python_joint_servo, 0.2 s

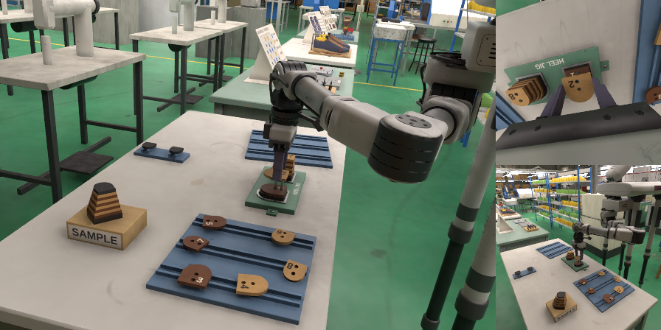R joints -82 90 84 133 86 94 122, 576 93 83, 0 -1 -100, -11 99 -1, 52. Torso joints 613. Base. Camera 345 1025 494, 29 -87 -39, -93 -35 8
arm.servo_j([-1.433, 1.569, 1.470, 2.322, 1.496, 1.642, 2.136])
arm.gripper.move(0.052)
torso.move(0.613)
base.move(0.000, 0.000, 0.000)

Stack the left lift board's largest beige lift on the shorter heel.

arm.servo_j([-1.435, 1.552, 1.510, 2.326, 1.535, 1.624, 2.137])
arm.gripper.move(0.043)
